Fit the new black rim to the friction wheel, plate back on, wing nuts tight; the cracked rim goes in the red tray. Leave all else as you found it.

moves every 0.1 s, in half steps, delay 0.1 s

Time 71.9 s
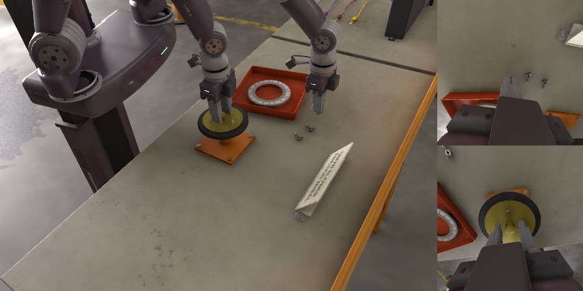C544 R489667445500600500443500418038e453549441 L558682463500600500444500417003e509580487

R449464433500500500510 L423446475499432501500
R435476413 L420444472499428501500
R434480406499500501510 L420444472499428501500
R432482404 L421446473500428503500
R431482406499500501510 L420450475500428503500
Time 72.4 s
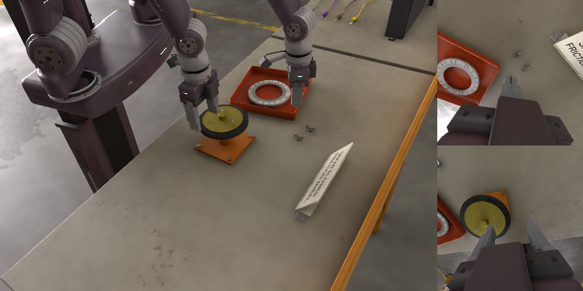C544 R477658429501600501443501418068e442540432 L540668457501600499499499400003e498561484

R431482406 L417456472499426501500
R431484406496502501510 L414466472499426501500
R431484406 L413478470500426503500
R432482407497500503506 L409488469500428503500
R439484417 L407496467499428501500
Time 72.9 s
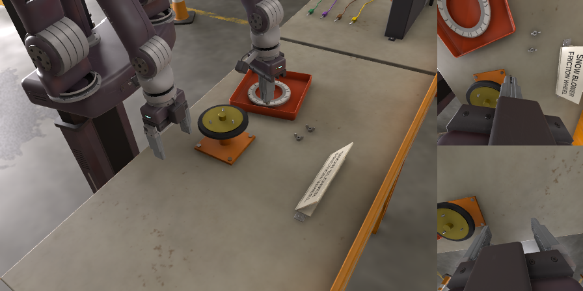C544 R460653404501600501443501418088e430535421 L519659450501600500561499421003e484549482

R447488431 L409498469499430501500
R468492461 L424500476497442503500
R489496486 L442502484499456501500
R499498499 L469502491499476501500
hold
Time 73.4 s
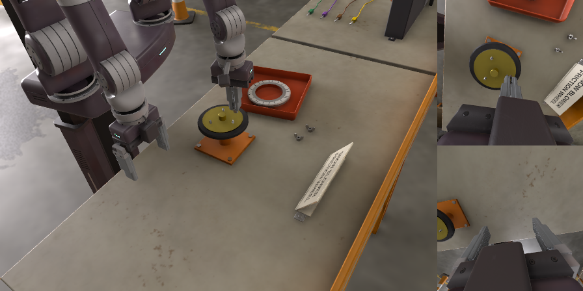C544 R449651390500600501443501418094e424534415 L498658442501600500594499465003e473546477

L497500503499498501500
hold
L499500501
L499512499
L499524496
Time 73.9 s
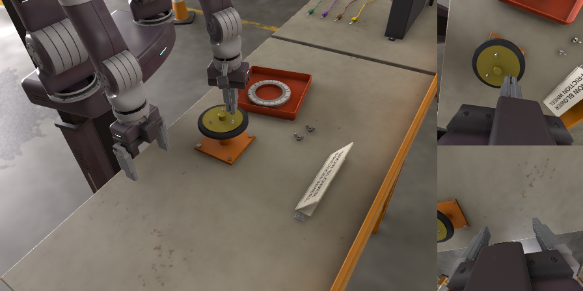C544 R450651390500600500443500418094e424534415 L497659442500600499595500469003e472546477

L499526499
L499522499
L499518501
L497514503
L499508504
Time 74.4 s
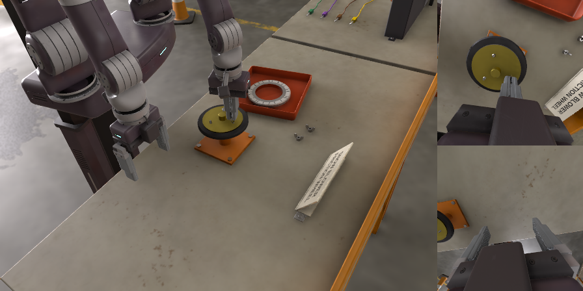C544 R450651390500600500443500418094e424534415 L497665441500600500595500469003e474550474

L499506504500506500500
L499506504500534500500
L499506504500558500500
L499506504500546500500
L499506504500520500500
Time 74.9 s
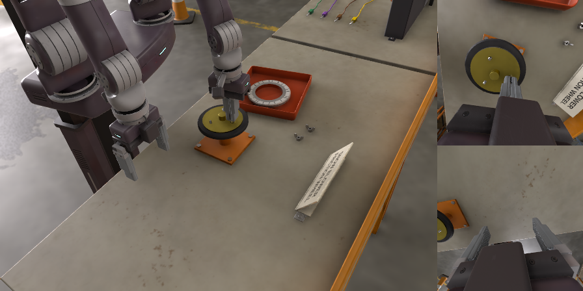C544 R449651390500600500443500418094e424534415 L497665441500600499586500449003e474550474

hold
hold
L499504504500500500521
R500498503
L500498503
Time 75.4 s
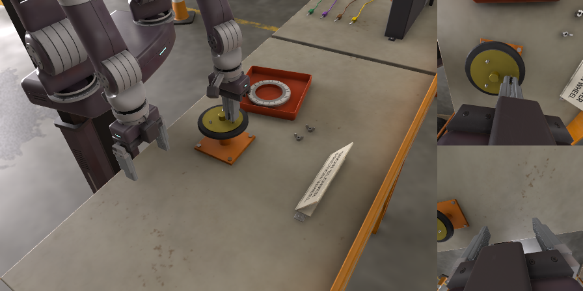C544 R449651390500600500443500418094e424534415 L497666441500600500582500442020e474551474

hold
hold
hold
hold
hold
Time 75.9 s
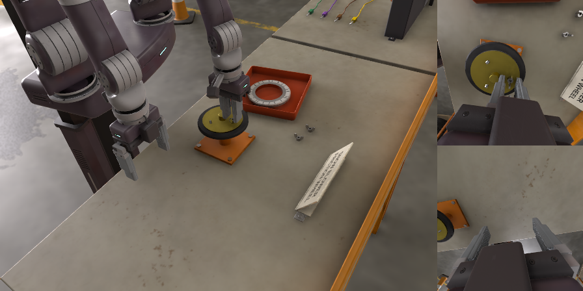C544 R450651390500600500443500418094e424534415 L497666441500600499582500442024e474550474

hold
L506498497500500500510
L513498496
L522500514
L532500530
L542498515
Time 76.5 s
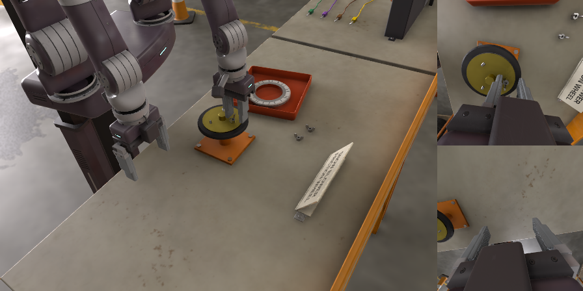C544 R450651390500600500443500418094e424534415 L501666442500600500582500442034e476551474

L541498485
L516498462
L489498452
L468500450
L460498458
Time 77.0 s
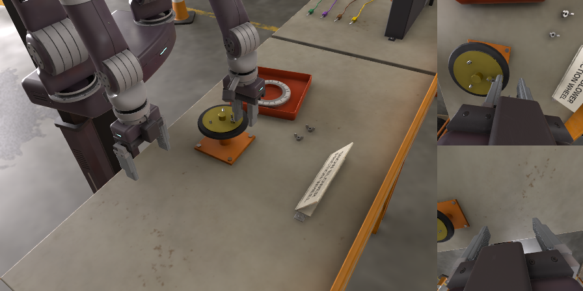C544 R450651390500600500443500418094e424534415 L505666436500600500581500442034e479554472

L453498489
L454500522
L479500545
L509500552
L530498551
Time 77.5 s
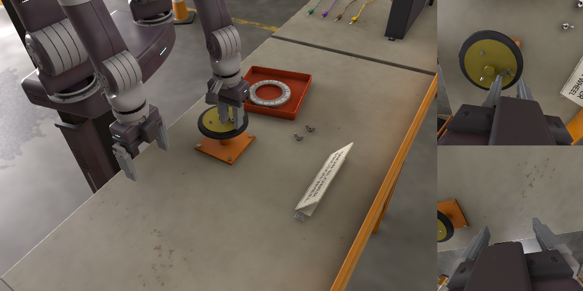C544 R449651390500600500443500418094e424534415 L497666437501600499582499442033e474552471

L539498546
L545498518
L543498484
L518498461501500499500
L489498452
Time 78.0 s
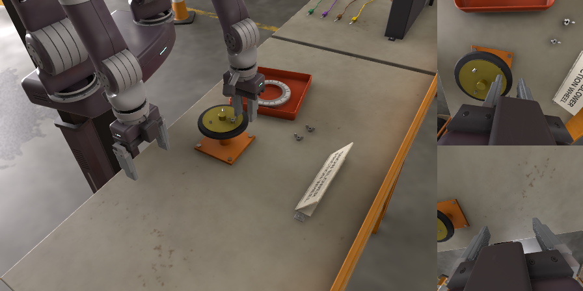C544 R449651390500600500443500418094e424534415 L507666441499600500582500442034e479553475

L468500450
L458498457
L453498489
L454498522
L479500545
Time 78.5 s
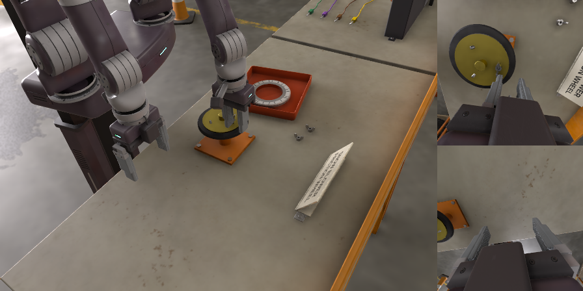C544 R449651390500600500443500418094e424534415 L498666432501600500581500442033e475555469

L506500550499500501481
L512498538
L502498523501500501483
L496500510
L494498503
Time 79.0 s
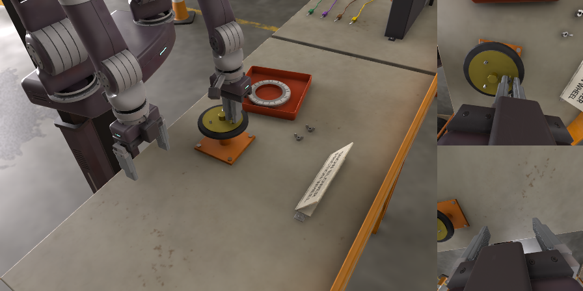C544 R450651390500600500443500418094e424534415 L498666441500600500581500442012e475551473

hold
L497498503
hold
L500498503500500500488
hold
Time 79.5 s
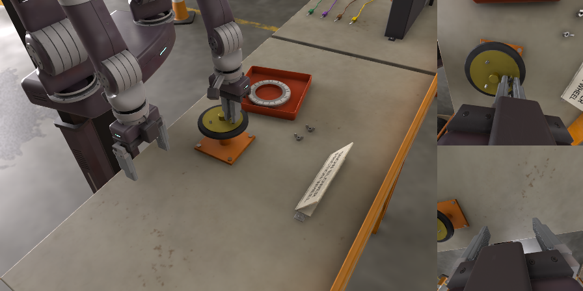C544 R449651390500600500443500418094e424534415 L497666441500600500581500442012e474551473

hold
hold
hold
hold
L499500501499500499500
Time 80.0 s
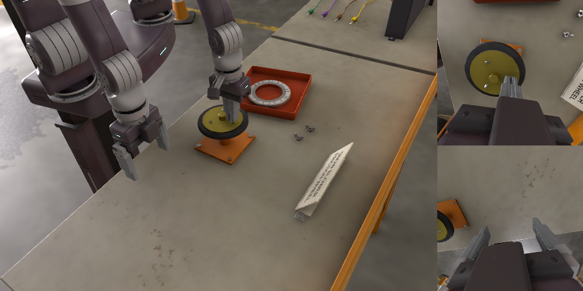C544 R449651390500600500443500418094e424534415 L497666441500600500581500442003e474551473

hold
hold
hold
L499500501500542500500
L500500503500584500500
L500500503500604500500
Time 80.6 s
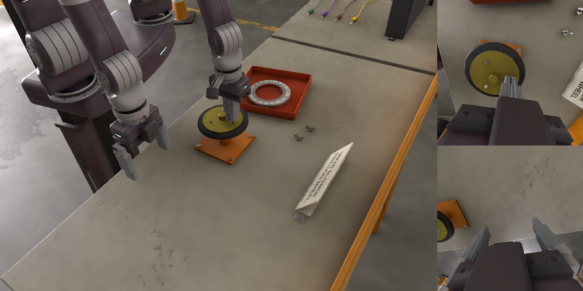C544 R450651390500600500443500418094e424534415 L497666441500600500575500434003e474551473

L499498501501604499500
L499498501501604499500
L499498501501606499500
L499498501500606497500
L499498501500606497500
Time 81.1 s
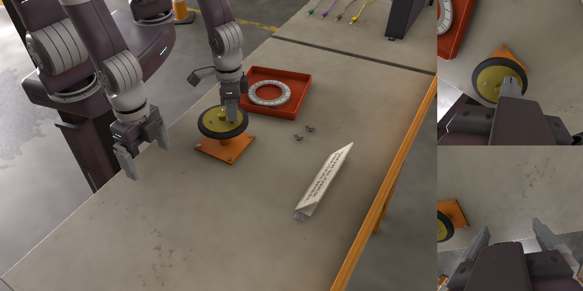C544 R450651390500600500443500418094e424534415 L497666441499600500490500400003e474551473

L499498501500604497500
L499498501500606497500
L499498501500606497500
L499498501499604499500
L499498501499604499500
